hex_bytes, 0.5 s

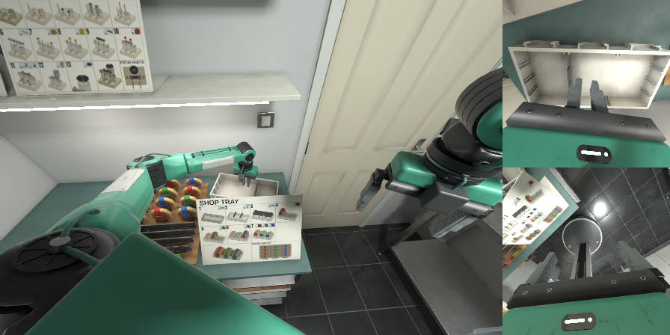R 271 283 170, 0 100 0, 90 0 -44, 110. L -27 667 589, 0 100 1, -94 0 34, 16. Base. Head 26 43. Camera 808, 0 68 73, 100 0 0

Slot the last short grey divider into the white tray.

7FE7FC7FF800800800000C6BBAF5EB812809BBFD3A800800800800800
